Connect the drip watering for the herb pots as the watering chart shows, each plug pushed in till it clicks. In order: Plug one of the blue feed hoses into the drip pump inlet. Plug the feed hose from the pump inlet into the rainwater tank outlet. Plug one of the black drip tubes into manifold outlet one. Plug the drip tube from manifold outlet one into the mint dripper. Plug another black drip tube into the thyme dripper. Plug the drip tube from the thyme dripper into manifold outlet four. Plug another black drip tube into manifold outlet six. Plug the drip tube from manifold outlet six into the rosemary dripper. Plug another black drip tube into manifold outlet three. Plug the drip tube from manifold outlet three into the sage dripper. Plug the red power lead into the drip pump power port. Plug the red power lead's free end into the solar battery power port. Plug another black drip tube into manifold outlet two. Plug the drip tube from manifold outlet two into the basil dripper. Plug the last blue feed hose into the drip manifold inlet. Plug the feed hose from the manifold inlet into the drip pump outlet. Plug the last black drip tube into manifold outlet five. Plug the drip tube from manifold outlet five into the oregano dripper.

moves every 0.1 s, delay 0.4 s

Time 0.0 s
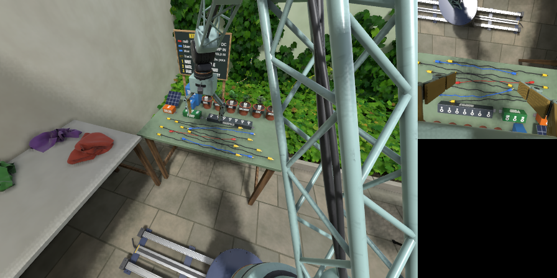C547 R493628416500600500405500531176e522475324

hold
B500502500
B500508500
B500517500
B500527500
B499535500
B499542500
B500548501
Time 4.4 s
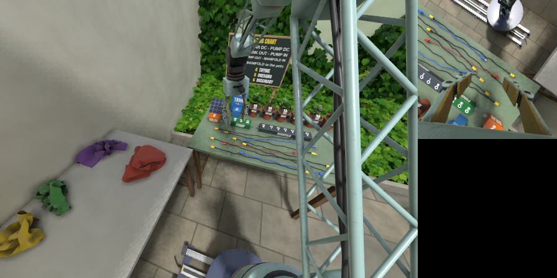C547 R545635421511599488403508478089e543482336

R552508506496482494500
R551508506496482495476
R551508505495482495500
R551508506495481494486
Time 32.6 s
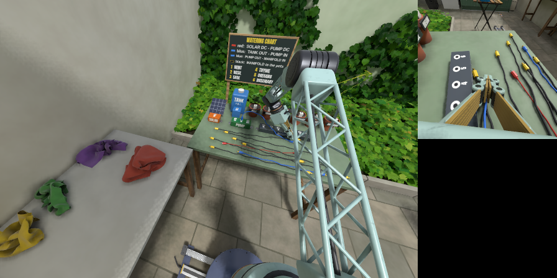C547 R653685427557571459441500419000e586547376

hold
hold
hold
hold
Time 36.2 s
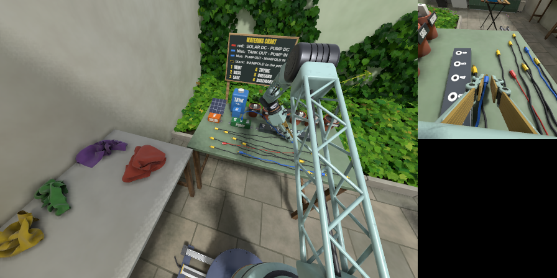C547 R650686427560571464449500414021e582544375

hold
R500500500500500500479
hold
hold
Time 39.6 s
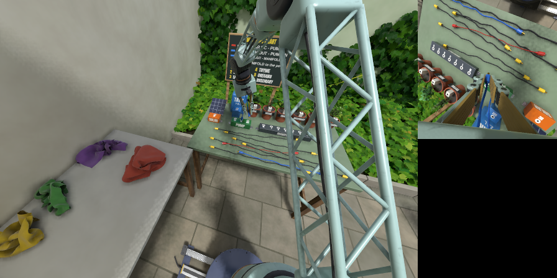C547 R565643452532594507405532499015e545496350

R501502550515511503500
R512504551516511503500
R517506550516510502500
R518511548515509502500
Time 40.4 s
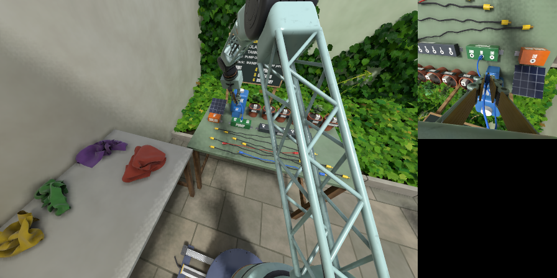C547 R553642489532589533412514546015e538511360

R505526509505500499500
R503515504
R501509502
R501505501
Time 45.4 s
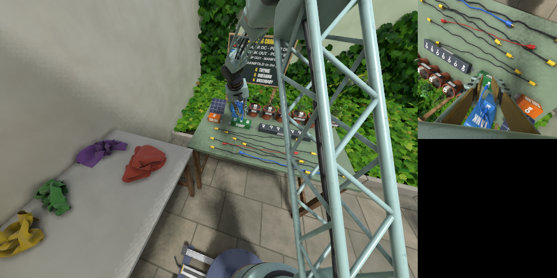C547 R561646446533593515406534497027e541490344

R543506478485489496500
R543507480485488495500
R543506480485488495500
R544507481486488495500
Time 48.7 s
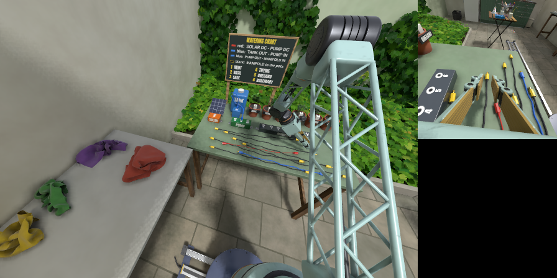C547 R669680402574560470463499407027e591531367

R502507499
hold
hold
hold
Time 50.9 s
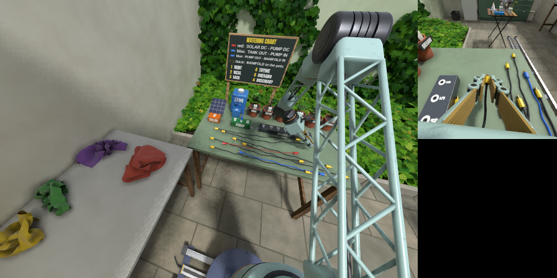C547 R667674407567570475457509410014e592518360

R481487518513507516500
R482489518513507516500
R483490519514507516500
R483491519514506515500
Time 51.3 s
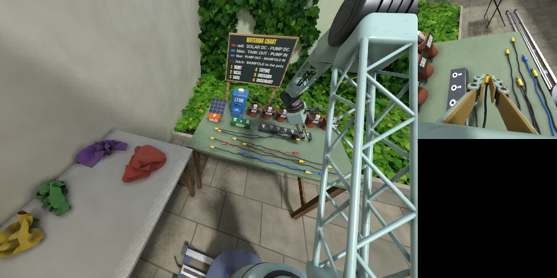C547 R659668414552584481447515417014e592509354

R484492519513506515500
R484493519513506516500
R484495521514507516500
R484495521514507515500
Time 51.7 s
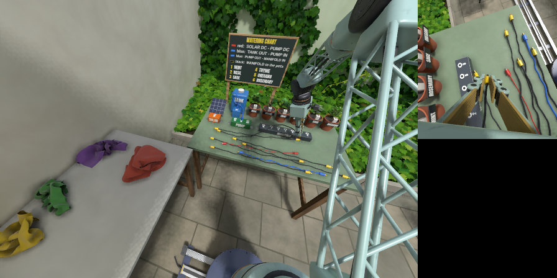C547 R651663422533594493435517426014e595501347

R485496521514506515500
R485498521514506515500
R485499521514506515500
R484500521513506515500
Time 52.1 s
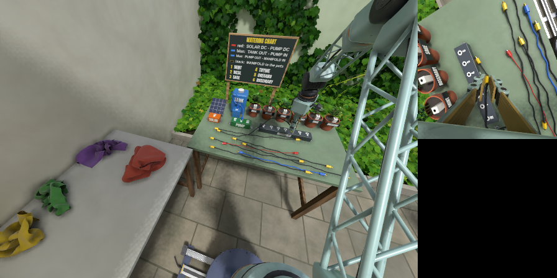C547 R644660430514599508425516436014e600497342

R484502522513506514500
R485504522512505513500
R485509522512505512500
R485516522512505512500
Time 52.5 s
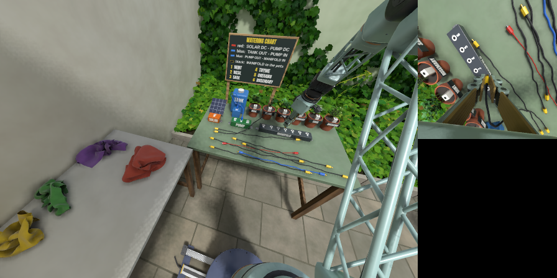C547 R637659439497597526416512446014e604496339

R488520519510504510500
R493521514506502506500
R497518508
R499513504
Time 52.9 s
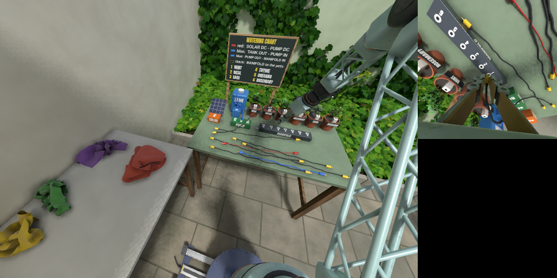C547 R629662449482589543410503456014e610501341

R499507501
R499503500
R500502501
hold
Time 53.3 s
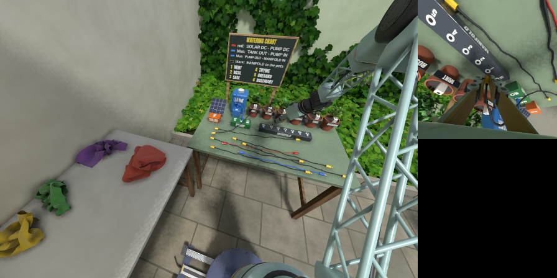C547 R626670454477584549409499459014e612508345

hold
hold
hold
hold
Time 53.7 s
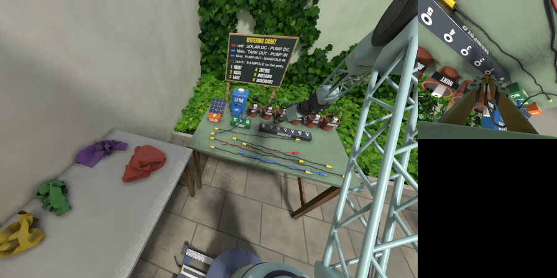C547 R626671455477584549409500459014e612509346

hold
hold
hold
R499503500
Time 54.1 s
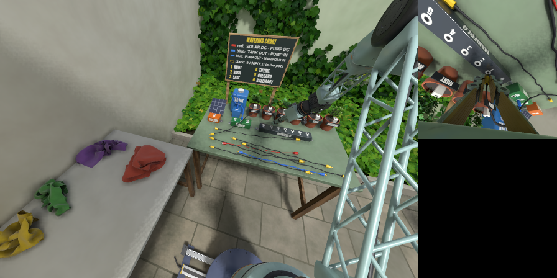C547 R626671455477584549409500459014e612509346

R499507500
R499509500501500500500
R500509500
R500508500
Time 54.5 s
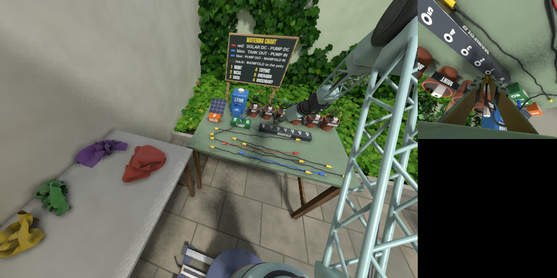C547 R626671455477584549409500459014e612509346

R500509500
R500509500
R500509500
R500509500
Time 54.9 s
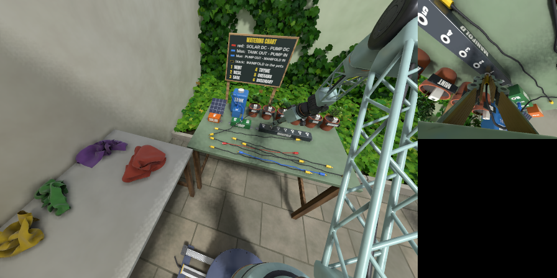C547 R626675455477584550409500459014e613511348

R500509500
hold
hold
hold
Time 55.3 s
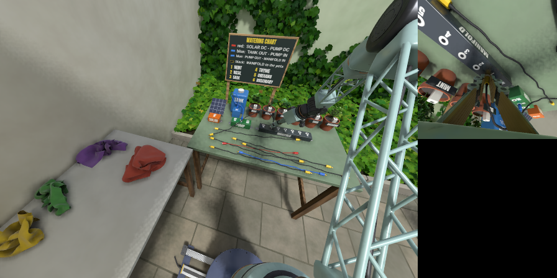C547 R626677455477583551409500459014e614513348

hold
R499504500
R499502500498500499515
R499501500499500499511
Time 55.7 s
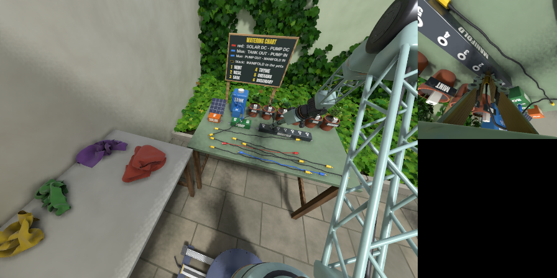C547 R626677455477583551409500459014e614513348

hold
hold
hold
hold
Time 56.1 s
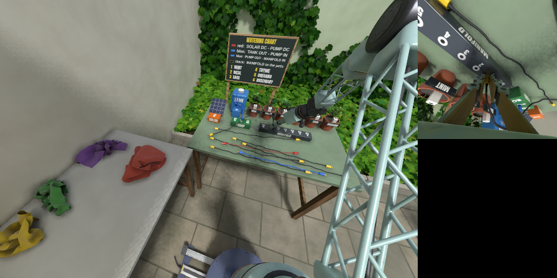C547 R626677455477584550409500459014e614513348

hold
hold
R503488494
R505476488499501501500
R502464480495505502500
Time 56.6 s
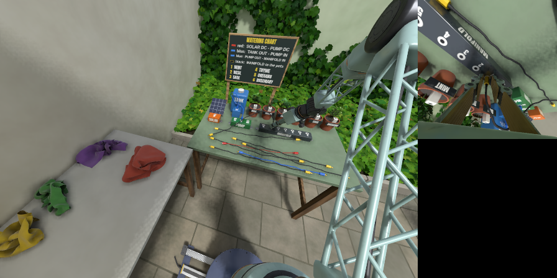C547 R626678455478584550409500459026e613513348

R495463477491510503500
R483467476489512504500
R473474477488513504500
R465483482487513504500
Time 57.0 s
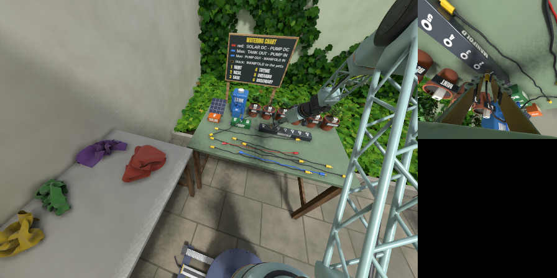C547 R627670451478584550408499460026e613509346

R461485486487513504500
R461488492487513504500
R461490495487513505500
R460490496487513505500
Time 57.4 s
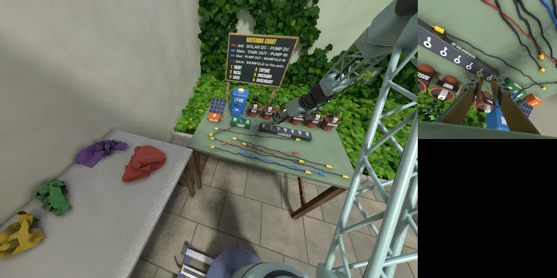C547 R617656441482590540402488482026e602491336

R459491499487513505500
R458490500487513505500
R460490501487514505500
R460491502487514505500
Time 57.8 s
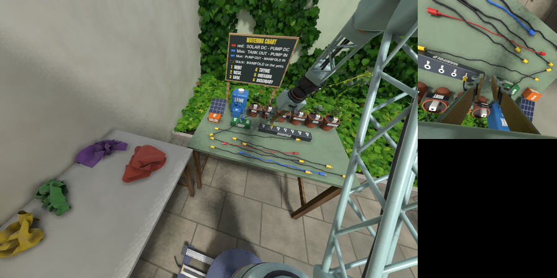C547 R602652438483594530402481502026e592487336

R460493503488514505500
R460495504488514505500
R460496505488514506500
R460498507488514506500
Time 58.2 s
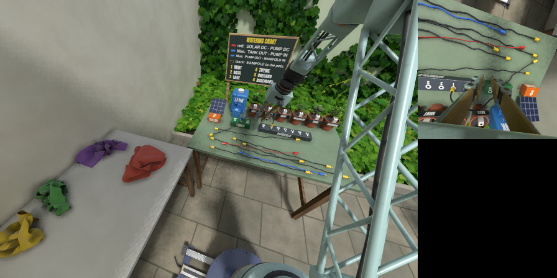C547 R583647438481597514407477529026e579487339

R460500508488514506500
R460503509488514506500
R460505510488514506500
R459507512489514506500
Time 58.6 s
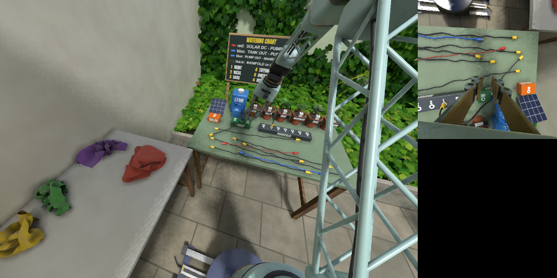C547 R566645440477597502417479552026e571492345

R459508513489514506500
R458511514489514507500
R458513514489515507500
R458518513489515507500
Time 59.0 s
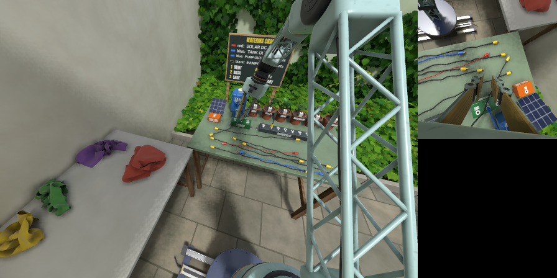C547 R549646444470595490432486572026e565501354

R459524511490514506500
R470527507493510505500
R482525502497506504500
R493517500
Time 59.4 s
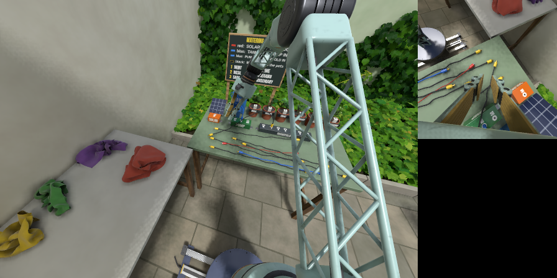C547 R531651450461590482450496586026e559515364

R497511500
R499506500
R500503500
R500501500
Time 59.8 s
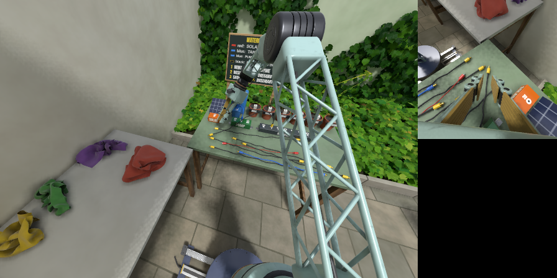C547 R522660451456587479459501591026e557524369

hold
hold
hold
R494510497499501502500
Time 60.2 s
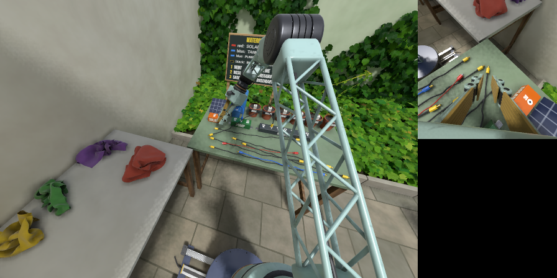C547 R521663451454587480459500591026e557525369

R486522494498501504500
R480533491497501505500
R477536490497502507500
R479536491498502507500
R483533493498502506500
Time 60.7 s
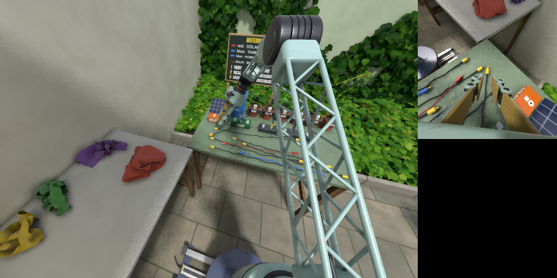C547 R519665451453586480460500592026e557526370

R488525494499502504500
R494519497
R497511498
R498506500
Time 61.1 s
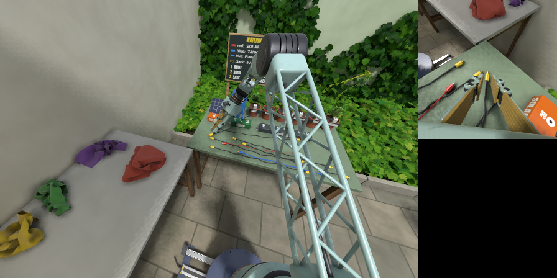C547 R510682446444580476462501592026e555539376

R499502500
hold
hold
R500500500500500500474
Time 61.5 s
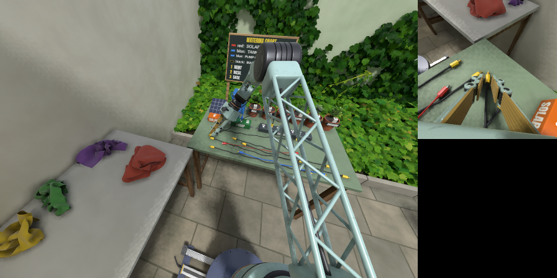C547 R508688445443579477463500593026e555542377

hold
hold
hold
hold
hold
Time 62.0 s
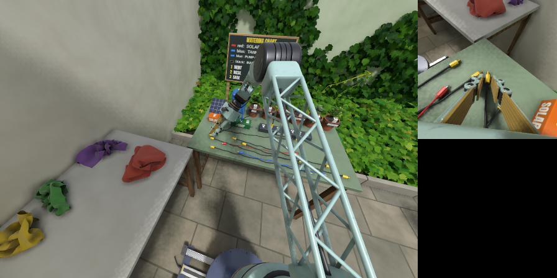C547 R507688445443579477463500593025e555542377

R501488500501499499500
R504474501503498498500
R513461500505497496500
R523459499507495495500
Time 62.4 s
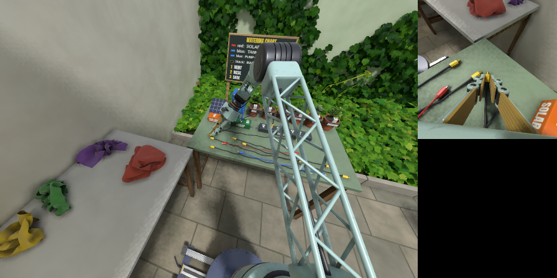C547 R507688445443579477463500593015e555542377

R535463498508494494500
R544470497508493493500
R548477496508493493500
R549480495508493492500
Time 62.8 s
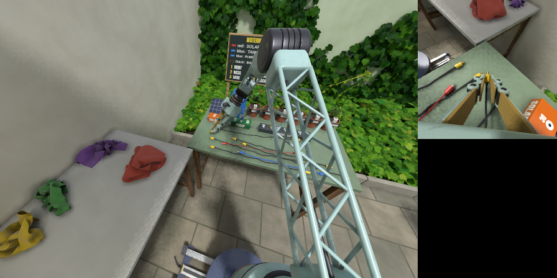C547 R513674445447583482459494591015e556528371

R550482496509493491500
R550482496509493491500
R550481495510493491500
R550481495510493491500
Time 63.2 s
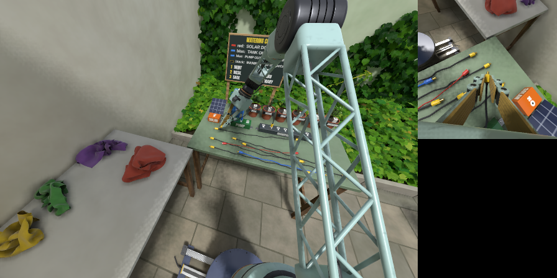C547 R533663444456589489450485585015e563513362

R550481495510493490500
R549482495511492490500
R549482494511492490500
R549482493511493490500
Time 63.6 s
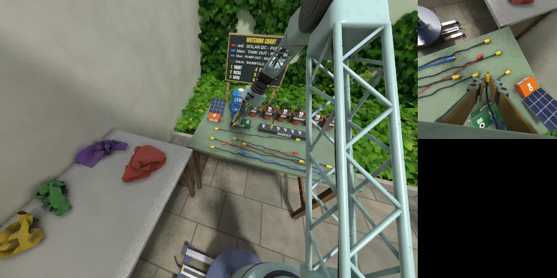C547 R554655442466594500440478577015e571500352

R549483494511493490500
R549483494511493490500
R549483493511493491500
R549483493511493491500
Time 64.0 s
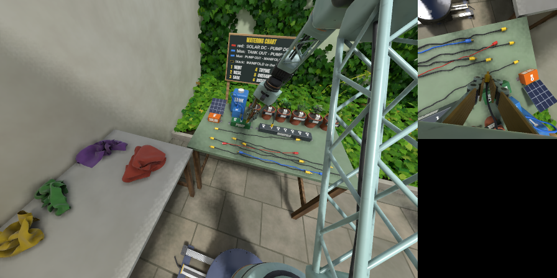C547 R575647439477596513429474565015e577488341

R550483493511493491500
R550484493511493490500
R548485492511493491500
R545485493511494492500
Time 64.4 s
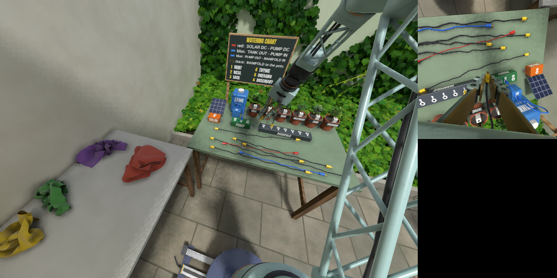C547 R596639436486595528419473552015e583479329

R543487496510494492500
R540488498509495493500
R538490503508495493500
R537491510509495493500
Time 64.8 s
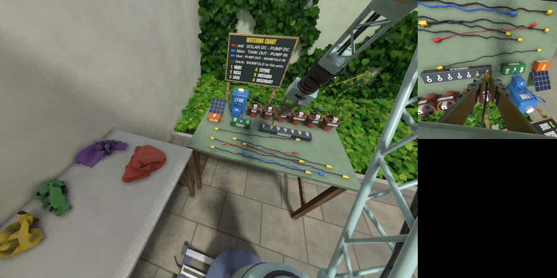C547 R617632433493590542411475538015e591473319

R534494521510495493500
R530496530511494493500
R525498539511494493500
R520501546512494493500
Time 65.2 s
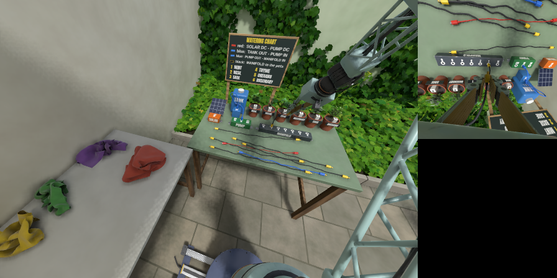C547 R633628435498585553406480527015e598472315

R517503549512494493500
R516503551513494493500
R514509549513495493500
R514517547513495493500
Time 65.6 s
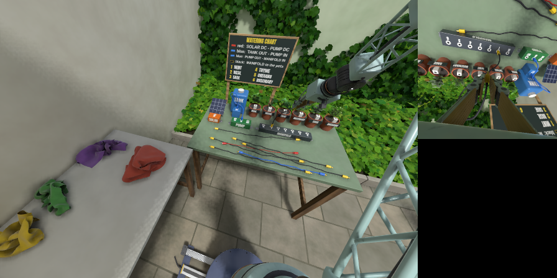C547 R644628449499577564402486515015e605480321

R512528540512495494500
R509539530511496495500
R505538519509498496500
R503528510
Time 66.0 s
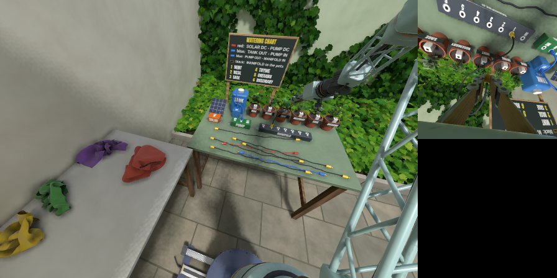C547 R651632470500567574400495504015e611493333

R501517504
R500510502500500500500
R500506502
R500503501
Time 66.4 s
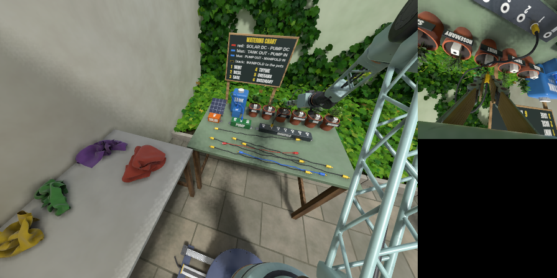C547 R654647479500559581400500500015e617508343

hold
hold
hold
R500504500499500500500
